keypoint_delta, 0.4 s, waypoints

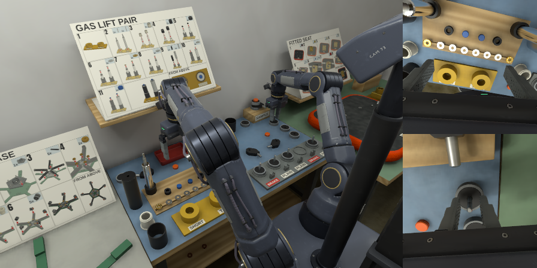R 356 708 1167, 0 100 0, 84 0 53, 30. L -95 544 712, 0 100 0, 77 0 64, 110. Base. Camera 1507, -2 56 83, 100 4 0

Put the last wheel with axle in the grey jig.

R500500500525500516475500484 L500500499499500501499500501 B500500500
